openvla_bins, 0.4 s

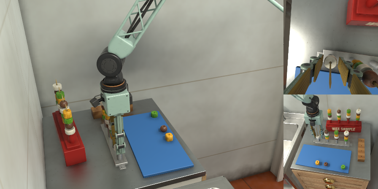R -89 188 1175, 3 88 47, -30 -44 85, 47. Camera 1689, -3 -88 -47

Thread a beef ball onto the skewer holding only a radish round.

162 119 139 128 128 128 76
